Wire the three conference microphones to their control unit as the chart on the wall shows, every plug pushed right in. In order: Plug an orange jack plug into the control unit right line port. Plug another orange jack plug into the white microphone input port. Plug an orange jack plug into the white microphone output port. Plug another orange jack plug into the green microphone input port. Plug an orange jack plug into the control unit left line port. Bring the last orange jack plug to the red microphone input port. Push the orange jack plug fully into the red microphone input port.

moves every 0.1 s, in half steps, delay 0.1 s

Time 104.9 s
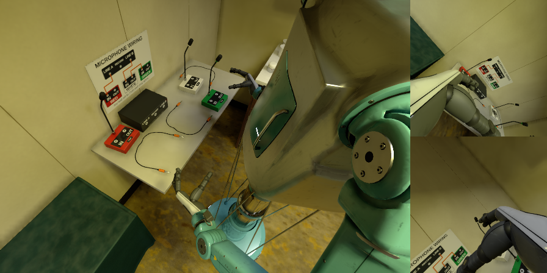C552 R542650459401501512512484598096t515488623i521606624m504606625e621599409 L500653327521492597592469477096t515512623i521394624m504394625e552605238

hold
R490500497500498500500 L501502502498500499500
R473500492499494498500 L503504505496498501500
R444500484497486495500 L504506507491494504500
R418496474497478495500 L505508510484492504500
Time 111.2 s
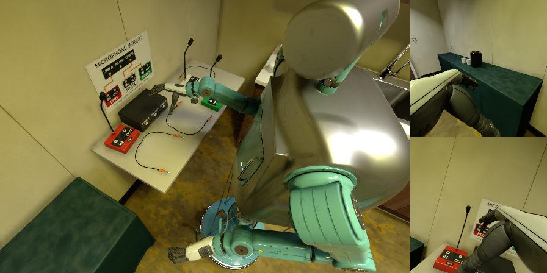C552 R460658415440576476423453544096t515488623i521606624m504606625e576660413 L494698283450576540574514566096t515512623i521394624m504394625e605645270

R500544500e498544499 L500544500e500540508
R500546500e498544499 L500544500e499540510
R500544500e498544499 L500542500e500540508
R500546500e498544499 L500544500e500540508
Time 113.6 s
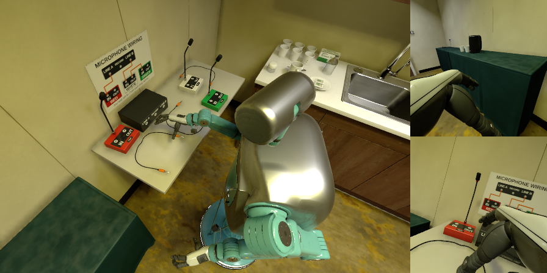C552 R460704415440576476423453544096t515488623i521606624m504606625e575707412 L494743283450576540574514566096t515512623i521394624m504394625e604686280

hold
Rm500499500
Ri498500500m500488501
Ri496500500m500457488
Ri495500500m501442464
Rm502457455
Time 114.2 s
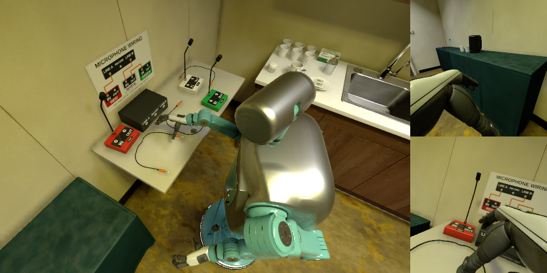C552 R460704415440576476423453544087t515488623i518605624m504575620e575707412 L494744283450576540574514566096t515512623i521394624m504394625e604686280

Ri498500500m502481466
hold
Rm500498493
Rm500500495
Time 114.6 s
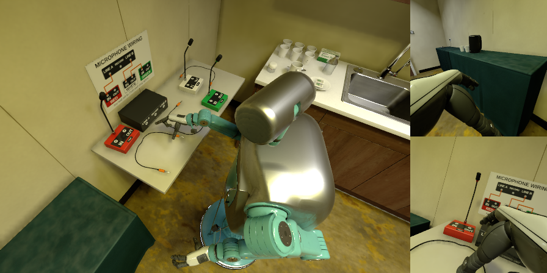C552 R460704415440576476423453544072t515488623i516605624m506543578e575707412 L494744283450576540574514566096t515512623i521394624m504394625e604686280

R503502505502502499500t500505501i500495501m500500497
R506504514506504493500t500510501i500490501
R511508528510506488500t500512501i500488501
R518512545516510482500t500513500i500487500
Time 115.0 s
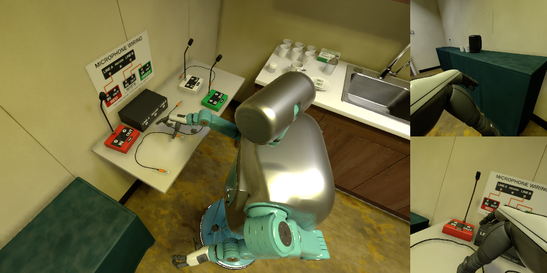C552 R461705417442579480423454544060t515495624i516597625m506543574e575707413 L494744283450576540574514566096t515512623i521394624m504394625e604686280

R526516562522512475500t500512500i500487500
R529520571524512474500t500512500i500487500
R534522577522512473500t500513500i500487500
R536522577523512471500t500512500i500495500
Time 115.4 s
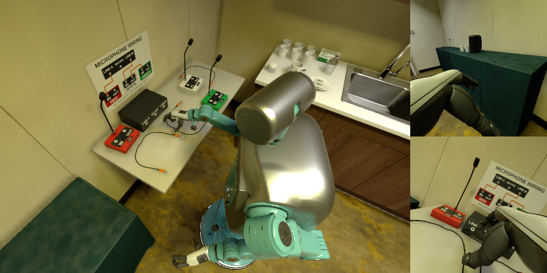C552 R467709431455589497419460544037t515510624i516581625m506543574e575705419 L494744283450576540574514566096t515512623i521394624m504394625e604686280

R540518576523512471500i500495500
R545512574523512471500t500502500
R556508566521512471500t500502500
R568506553521510471500t500504499i500495499m500500499
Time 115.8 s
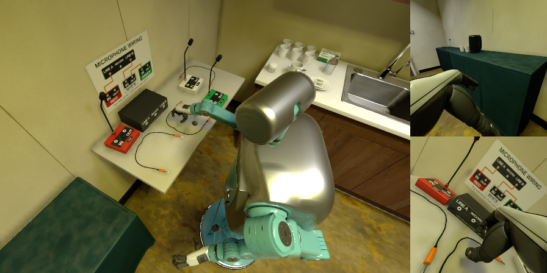C552 R476712447474595516416470545025t515519624i516574625m506543574e577702427 L494744283450576540574514566096t515512623i521394624m504394625e604686280

R576508541520510473500t500501500i500499500m500501500
R581512530521510471500t500504500i500496500m500500499
R583518524521508471500t500499501i500501501m500500501
R582524520521508471500t500499500
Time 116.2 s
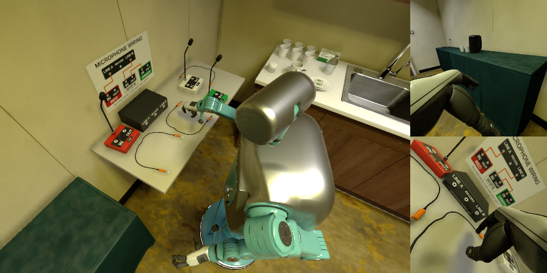C552 R493714456495595531414480547020t515522624i516571625m506544574e586699430 L494744283450576540574514566096t515512623i521394624m504394625e604686280

R582530518521508471500
R580538517522506469500e550480500
R571542514522506469500i499500500e539484501
R555542510522506469500
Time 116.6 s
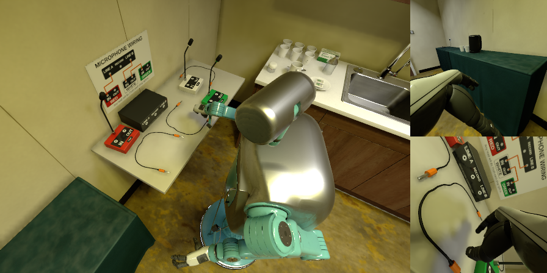C552 R511721461516587546413491549022t515521624i516573626m506543575e596695430 L494744283450576540574514566096t515512623i521394624m504394625e604686280

R536538506519504472500
R518530503514504479500
R508520502508502488500
hold
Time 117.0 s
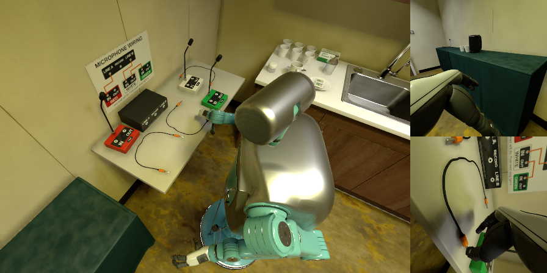C552 R518728463532577555414499551022t515521624i515573626m506543575e596696429 L494744283450576540574514566096t515512623i521394624m504394625e604686280

hold
hold
R498514499t500505500i500493499
R500528500
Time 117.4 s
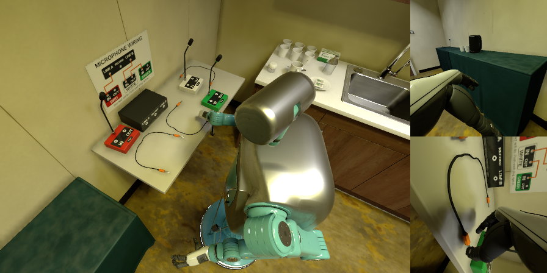C552 R518728463533576556414500551022t515521624i515573626m506543575e596696429 L494744283450576540574514566096t515512623i521394624m504394625e604686280

R500530500i500494500
R500522500t500504500i500496500
R500512500i500496500
R500506500t500504500i501495500
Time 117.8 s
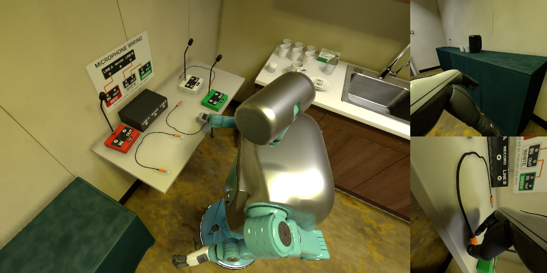C552 R518734463533576555414500551013t515526624i515565625m506543575e596696427 L494744283450576540574514566096t515512623i521394624m504394625e604686280

Rt500504500i500495500
Rt501505500i501495500
Rt501504500i501494500
Rt500504500i501493500
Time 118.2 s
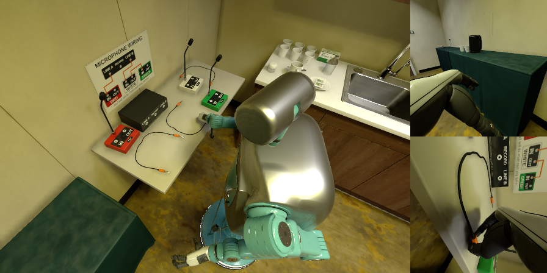C552 R518734463533576556414500551007t515531624i515562626m506543575e596696427 L494744283450576540574514566096t515512623i521394624m504394625e604686280

Rt500504500i501492499
Rt500505500i501491499
Rt501506498i502489497m500500499
Rt502513495i503483493m500500497
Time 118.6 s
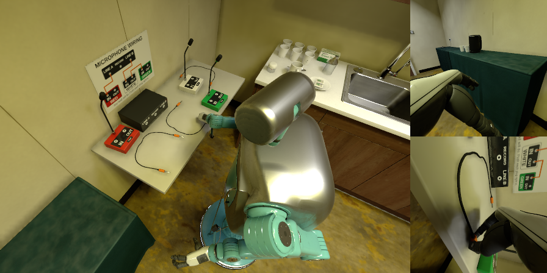C552 R518734463532576556414499551003t515533625i515559627m506544575e596696427 L494744283450576540574514566096t515512623i521394624m504394625e604686280

Rt502519492i504477490
R502500501496498499500t502521492m500500497
R502496499495492496500t502521492i503477490m500500497
R499488496492482491500t504520493m500500497
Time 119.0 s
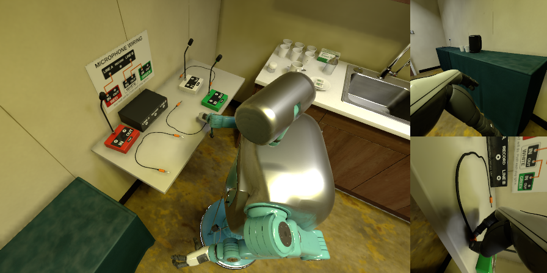C552 R518732463532577556414500550000t513535624i522557626m506544571e597696428 L494744283450576540574514566096t515512623i521394624m504394625e604686280

R494472498493472490500t506520493m500500497
R483458501491466489500t507514496i502484494m500500497
R470456504491464489500t505509498i502490497m500500497
R459460505493462490500t503511497m500500497e482460561
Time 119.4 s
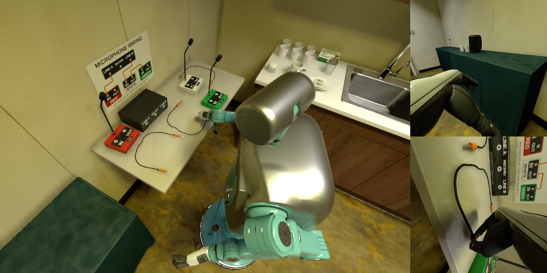C552 R516727463526578557405509531002t515533624i517557626m506544567e597689438 L494744283450576540574514566096t515512623i521394624m504394625e604686280

R453468505494462492500m500500497e477462558
R450476506494462492500t501511497i501489496
R448484506494464492500m500501498
R446488507495462494500t502513496i502487495
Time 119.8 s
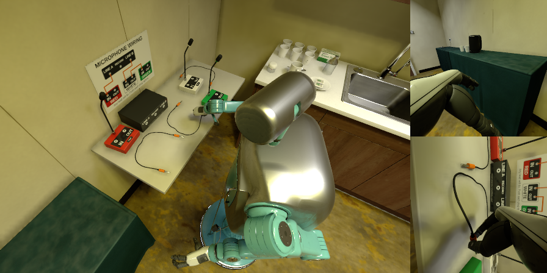C552 R505720464515579560401516504003t516533624i516557626m506544564e591682449 L494744283450576540574514566096t515512623i521394624m504394625e604686280

R446494507497462495500t501511497i501489497
R445496509497462495500t501513496i502487496
R443498508499462496500t501515495i502485495
R445500509501460498500t501517494i503483493
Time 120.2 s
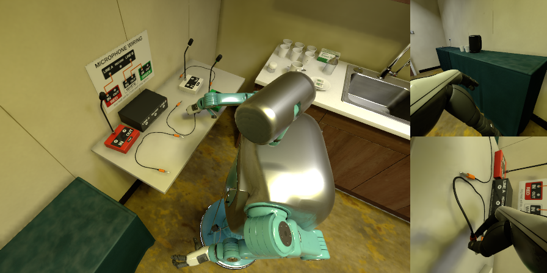C552 R493719466502579561405520477003t516533624i516557626m506545563e584675457 L494744283450576540574514566096t515512623i521394624m504394625e604686280

R445502509501460498500t502519493i504481492
R445504509501462498500t502521492i504479491
R445506511502462499500t502522492i503478491
R447508512504460501500
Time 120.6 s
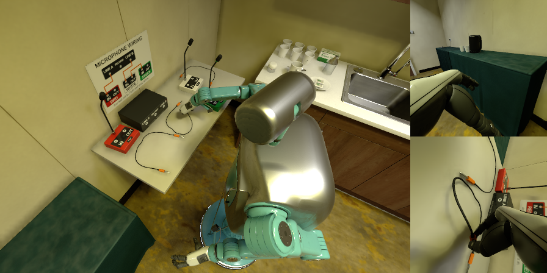C552 R481720467486579560416523451002t516534624i517557626m506545563e576669462 L494744283450576540574514566096t515512623i521394624m504394625e604686280

R448510514503460503500t503521492
R448512514503462503500
R447512516505462504500
R454514516507462504500
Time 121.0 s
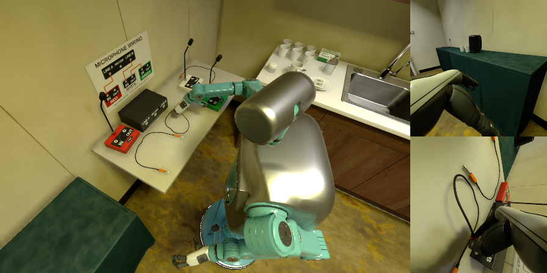C552 R469722470469577556432523430002t516534624i516557626m506545563e567668463 L494744283450576540574514566096t515512623i521394624m504394625e604686280

R464512515507460504500
R474510511507466506500
R483506510505476506500t502518494i503480492
R490504505503486503500t501511496i502487495m500500499
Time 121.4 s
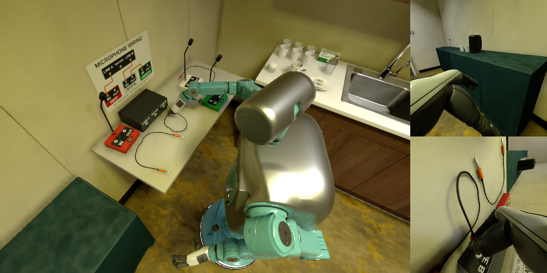C552 R461724472453573550451525417002t516534624i516557626m506545563e562669463 L494744283450576540574514566096t515512623i521394624m504394625e604686280

Rt501510497i502489496
R500502500502498501500
hold
hold
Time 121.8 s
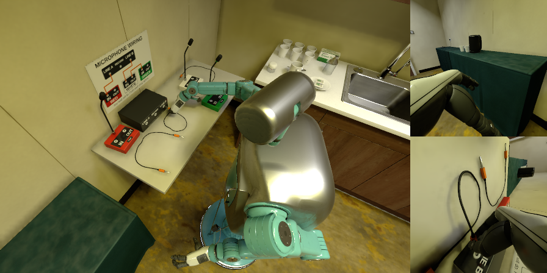C552 R460724473450572548454526415003t516533624i516558626m506545562e562669462 L494744283450576540574514566096t515512623i521394624m504394625e604686280

R497500503499496496500
R494500507498492493500
R493500504497494495500
R493500504
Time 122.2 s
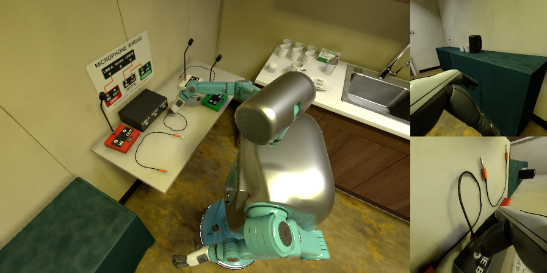C552 R459725474450574546458526413003t516533624i516557626m506545562e559670462 L494744283450576540574514566096t515512623i521394624m504394625e604686280

R492500506
R490500505
R490500505
R490500505
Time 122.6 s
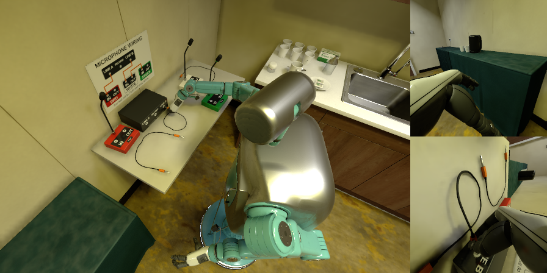C552 R457725474450574546458526413003t516533624i516557626m506545562e557670461 L494744283450576540574514566096t515512623i521394624m504394625e604686280

hold
hold
hold
R498500501499502498500t501515496i502486495m500500501
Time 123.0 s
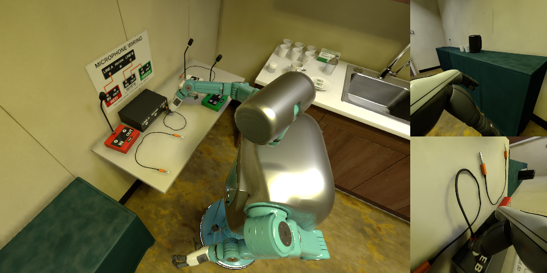C552 R456725475450574546458526413003t516533624i516557626m506545562e556671461 L494744283450576540574514566096t515512623i521394624m504394625e604686280

R493498502497504497500t502515495i503485495
R486498504
R483498508t502517494i503483493
R480500511t501519493i503479491
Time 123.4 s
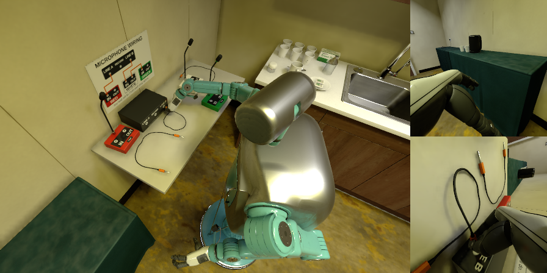C552 R455724475452575545457525413002t517534624i517558626m506545563e554671460 L494744283450576540574514566096t515512623i521394624m504394625e604686280

R478500512t501522492i503476490
R478500512t500525490i502474488
R475502516t499528488i501471486
R475502516t500530487i503468483
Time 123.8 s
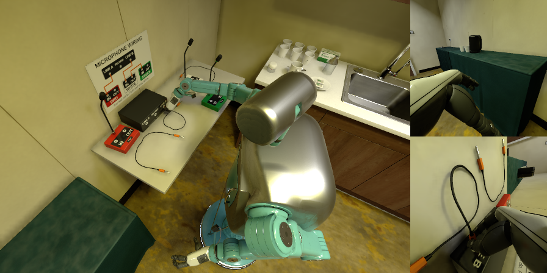C552 R452724477453576545457525413002t519534624i518557626m506545563e549672459 L494744283449576540574514566096t515512623i521394624m504394625e604686280

R478500512i505468483
R480500511
R480500513
hold
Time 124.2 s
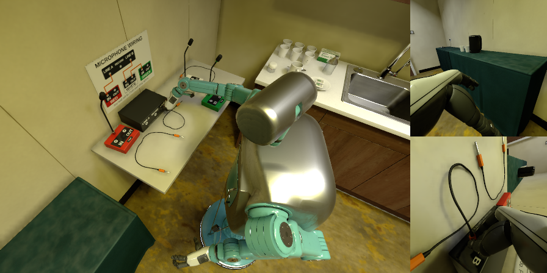C552 R451724478453576545458525413002t519534624i517556626m506545563e547672458 L494744283449576540574514566096t515512623i521394624m504394625e604686280

hold
hold
hold
R488500505t499516495i502483494
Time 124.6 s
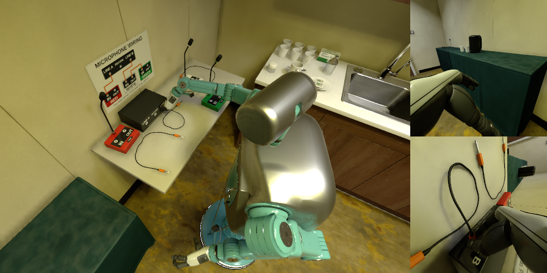C552 R450724478453576545458526413002t519534624i517556626m506545563e547672458 L494744283449576540574514566096t515512623i521394624m504394625e604686280

R493500502t500501500i500499500
R496500501t500499500i500501500
R498502499t500499500i501501500
R501502498500500500500t499499499i500502499
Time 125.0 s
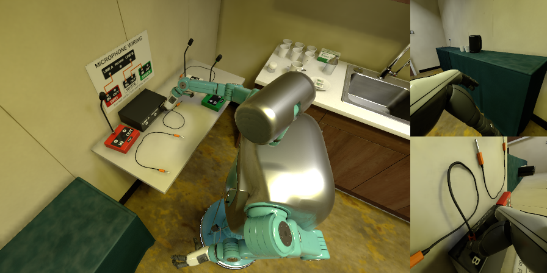C552 R450724478452575546457526413006t519531625i516558626m506545563e548672458 L494744283450576540574514566096t515512623i521394624m504394625e604686280

R502500499t500499499i500503499
R502496499t498493499i499510499m500498503
R506492495t497486500i499514500m500498504
R509484492t497490500m500499507
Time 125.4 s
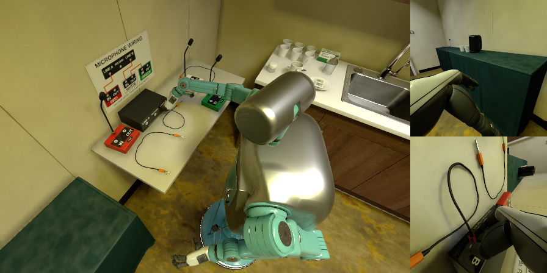C552 R451724478452575546457526413016t518524624i516567625m506543566e549671459 L494744283450576540574514566096t515512623i521394624m504394625e604686280

R512476489t498496500m500500506
R514470487t499501500m500501506
R512472487
R509482492t499501500
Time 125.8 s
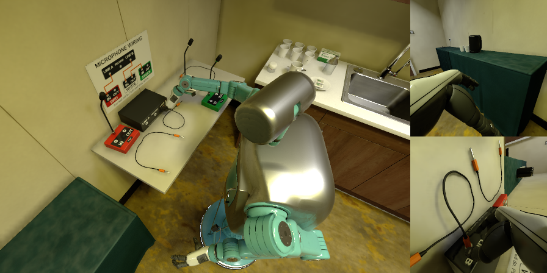C552 R454718475453575546457526413023t516520624i515573625m506544573e553669461 L494744283450576540574514566096t515512623i521394624m504394625e604686280

Rm500500501
hold
hold
R500494500498506499500
R501488498498514499500
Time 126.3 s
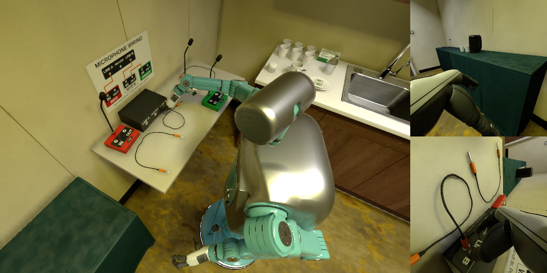C552 R454717475453575546457526413023t515520624i515573625m506543574e554668462 L494744283450576540574514566096t515512623i521394624m504394625e604686280

R503480497497524497500
R507474498495534496500
R510466503495538496500
R514466508497538497500
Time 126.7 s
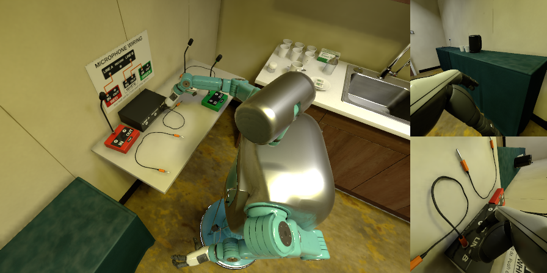C552 R455713475464578552441524423023t515520624i515573625m506543574e555666463 L494744283450576540574514566096t515512623i521394624m504394625e604686280

R516470515496540499500
R518478524496540501500
R520490531498540501500
R520500533498538501500
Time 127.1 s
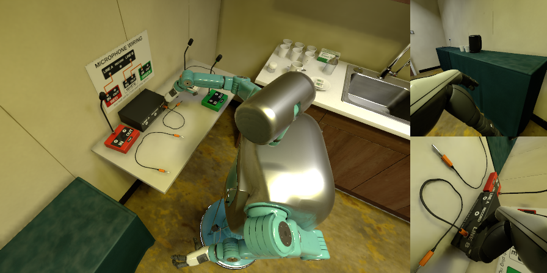C552 R459707479480579558422523442023t515520624i515573625m506543574e557664464 L494744283450576540574514566096t515512623i521394624m504394625e604686280

R518508532499538502500
R516516532499540504500
R512524529500540506500
R511530526502538507500
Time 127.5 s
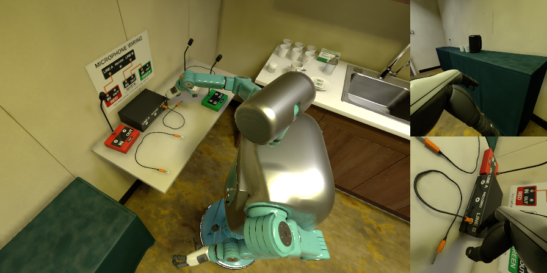C552 R464709486495580560408520466023t515520624i515573625m506543574e558666463 L494744283450576540574514566096t515512623i521394624m504394625e604686280

R508534523502538507500
R506534521502538507500
R505536518504538507500
R506538514505538510500
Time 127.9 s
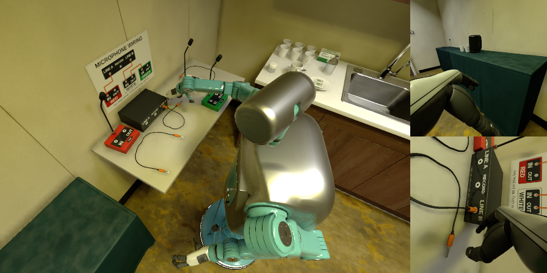C552 R466716491508579561401516493023t515520624i515573625m506543574e556673460 L494744283450576540574514566096t515512623i521394624m504394625e604686280

R505540512507536510500
R503540511507536510500
R500534508507536512500
R499526504507534512500
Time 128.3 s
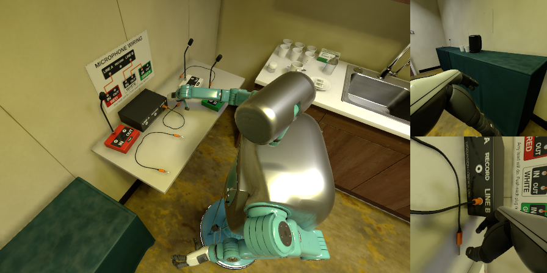C552 R467724493519578560402508520023t515520624i515573625m506543574e553681453 L494744283450576540574514566096t515512623i521394624m504394625e604686280

R499518502507526510500
R499512502506518508500
hold
R500502500
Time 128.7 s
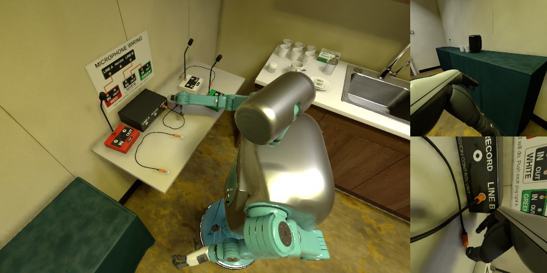C552 R467728494524577559407500537023t515520624i515573625m506543574e550684449 L494744283450576540574514566096t515512623i521394624m504394625e604686280

hold
hold
R500516500t500504500i500496500
R500530500
R501532498501498498500t500504500i500495500
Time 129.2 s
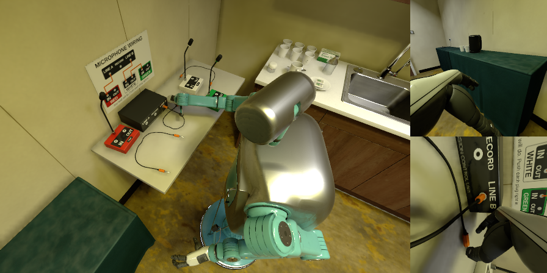C552 R467730494524577560407500537020t515522624i515571625m506543574e550685449 L494744283450576540574514566096t515512623i521394624m504394625e604686280

R499522498t500503500i500495500
R500512500t500503500i500495500
Rt500503500i500495500
Rt500504500i500495500
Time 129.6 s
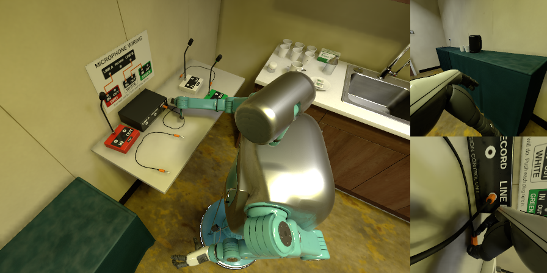C552 R467734494523576560407500536014t515526624i515566626m507543574e549686448 L494744283450576540574514566096t515512623i521394624m504394625e604686280

Rt500504500i500494500
Rt500504500i500494500
Rt500504500i501493499
R502504501t500504500i501493499
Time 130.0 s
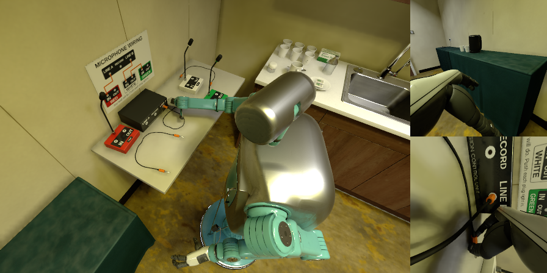C552 R467734494523576560407500536007t515530624i515561626m507544574e550686448 L494744283450576540574514566096t515512623i521394624m504394625e604686280

Rt500504500i501493499
Rt501503499i501494498
Rt501511496i502488495m500500498
Rt502518493i504481492m500500497
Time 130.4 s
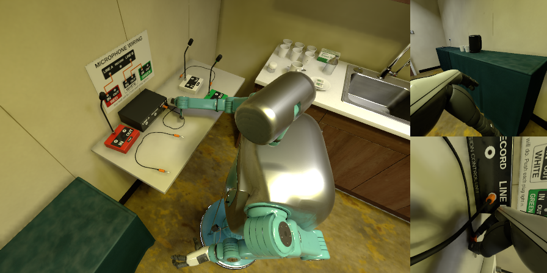C552 R467734494523576560407500536004t515532624i516558626m507544574e550686448 L494744283450576540574514566096t515512623i521394624m504394625e604686280

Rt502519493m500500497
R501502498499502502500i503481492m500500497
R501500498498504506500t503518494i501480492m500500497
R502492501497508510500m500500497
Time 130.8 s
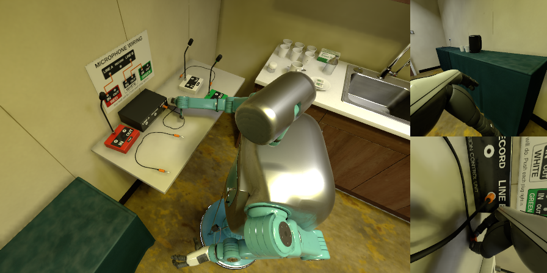C552 R467733494523577560407499537002t514534623i518557625m507544570e550686448 L494744283450576540574514566096t515512623i521394624m504394625e604686280

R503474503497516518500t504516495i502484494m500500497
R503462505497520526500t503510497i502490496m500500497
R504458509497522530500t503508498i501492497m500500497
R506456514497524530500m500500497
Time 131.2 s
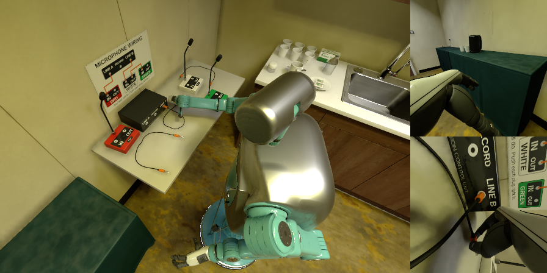C552 R467728494518581556413486548002t516533624i516556625m507544566e553687448 L494744283450576540574514566096t515512623i521394624m504394625e604686280

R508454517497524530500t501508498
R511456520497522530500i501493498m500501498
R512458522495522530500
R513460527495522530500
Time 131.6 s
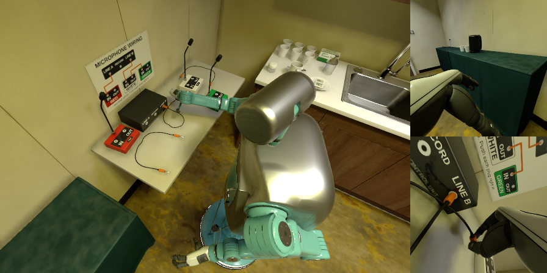C552 R469719498508586551427470562004t516532624i516557625m507545563e555688447 L494744283450576540574514566096t515512623i521394624m504394625e604686280

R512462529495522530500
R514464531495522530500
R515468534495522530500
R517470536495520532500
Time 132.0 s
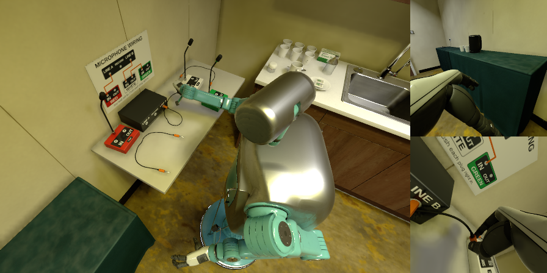C552 R471711504497588547446459574004t516532624i516557625m507545563e557689447 L494744283450576540574514566096t515512623i521394624m504394625e604686280

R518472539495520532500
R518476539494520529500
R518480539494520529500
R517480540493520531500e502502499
